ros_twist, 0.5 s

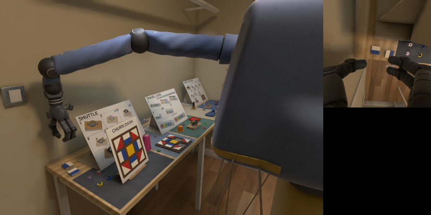R 881 227 165, -4 -1 -100, -100 2 4, 50, tips 0 -37 160, 15 35 162, -15 36 162. Base. Camera 39 738 579, 46 -84 -29, -88 -48 0

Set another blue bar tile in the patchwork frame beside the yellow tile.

twist: {linear: {x: 0.008, y: -0.002, z: -0.192}, angular: {x: 0.02, y: -0.07, z: -0.22}}
gripper: {position: 0.050}
thumb: {thumb_x: 0.000, thumb_y: 0.000, thumb_z: 0.000}
index: {index_x: 0.000, index_y: 0.000, index_z: 0.000}
middle: {middle_x: 0.000, middle_y: 0.000, middle_z: 0.000}
cmd_vel: {linear: {x: 0.000, y: 0.000}, angular: {z: 0.000}}
